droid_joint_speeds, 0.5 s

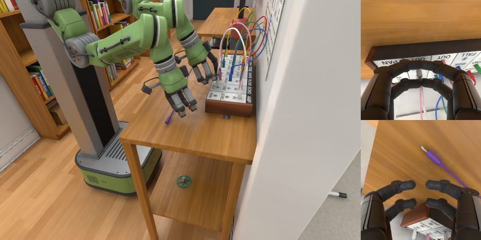R joints 14 3 15 95 146 119 -4, 535 -286 798, 31 3 -95, -63 76 -18, 15, tips 19 -16 131, 18 16 130, -18 16 130, -18 -16 130. L joints -42 19 43 34 2 -94 -21, 597 -121 835, 49 13 -86, 0 99 15, 0, tips 18 5 131, 18 -4 132, -18 -6 128, -18 8 130. Torso joints 682. Base. Camera 687 -801 1183, -25 75 -61, 96 28 -4

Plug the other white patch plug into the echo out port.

[0.00, 0.00, 0.00, 0.00, 0.00, 0.00, 0.00, 0.88, 0.000, 0.000, 0.000, 0.000, 0.000, 0.000, 0.000, 0.000, 0.000, 0.000, 0.000, 0.000, 0.00, 0.00, 0.00, 0.00, 0.00, 0.00, 0.00, 0.88, 0.000, 0.061, 0.033, 0.000, -0.079, 0.048, 0.000, -0.069, 0.042, 0.000, 0.071, 0.046, 0.000, 0.000, 0.000, 0.000]
